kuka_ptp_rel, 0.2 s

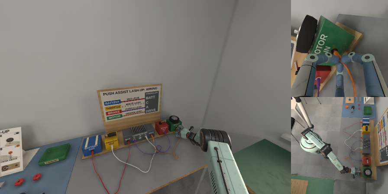R joints 38 64 70 119 43 42, 678 -385 44, 91 0 -41, -41 0 -91, 6, tips 0 -9 131, 10 7 132, -9 7 131. Torso joints 254. Base. Head -19 23. Camera 59 180 739, 87 -30 -39, -33 -94 0

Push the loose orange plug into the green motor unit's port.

PTP_REL {A1 -0.07, A2 0.22, A3 -0.09, A4 0.19, A5 0.01, A6 -0.20}
GRIP(0.0)
